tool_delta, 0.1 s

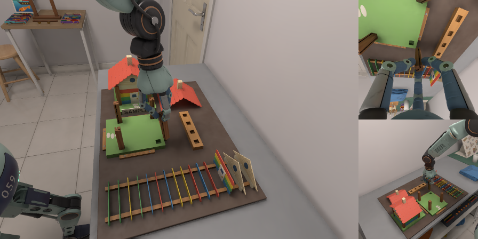R -23 369 398, 18 98 -10, 98 -18 0, 16, tips 0 -15 146, 14 8 147, -15 8 146. Base. Camera 1320, 6 70 71, 100 -8 0

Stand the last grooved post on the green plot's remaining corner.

R499492499498499519485t500504498i497498498m504498498
